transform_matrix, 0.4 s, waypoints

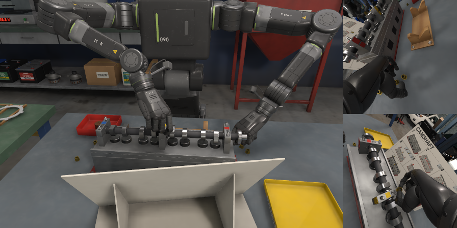R 474 6 159, 0 0 -100, 75 66 0, 2, tips 17 34 106, 20 58 108, 7 45 62, -10 42 56, -22 41 51. L 316 280 19, 0 0 -100, -50 86 0, 24, tips 17 -20 106, 17 -74 108, 6 -44 74, -10 -40 66, -21 -39 59. Base. Camera 1078 128 582, -86 -13 -50, -13 99 -2
right matrix: -0.657 0.754 -0.002 0.474 0.754 0.657 0.001 0.006 0.002 -0.001 -1.000 0.159; gripper: 0.002; thumb: 0.017 0.034 0.106; index: 0.020 0.058 0.108; middle: 0.007 0.045 0.062; ring: -0.010 0.042 0.056; little: -0.022 0.041 0.051
left matrix: -0.864 -0.503 -0.001 0.316 -0.503 0.864 -0.001 0.280 0.001 0.000 -1.000 0.019; gripper: 0.024; thumb: 0.017 -0.020 0.106; index: 0.017 -0.074 0.108; middle: 0.006 -0.044 0.074; ring: -0.010 -0.040 0.066; little: -0.021 -0.039 0.059
base: 0.000 0.000 0.000

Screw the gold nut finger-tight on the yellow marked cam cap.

right matrix: 0.087 0.996 -0.001 0.472 0.996 -0.087 0.004 0.005 0.004 -0.002 -1.000 0.159; gripper: 0.000; thumb: 0.018 0.040 0.103; index: 0.020 0.050 0.103; ring: -0.011 0.042 0.056; little: -0.021 0.040 0.051
left matrix: -0.864 -0.504 0.000 0.316 -0.504 0.864 0.000 0.280 0.000 0.001 -1.000 0.019; index: 0.016 -0.073 0.108; middle: 0.006 -0.044 0.075; little: -0.021 -0.039 0.060
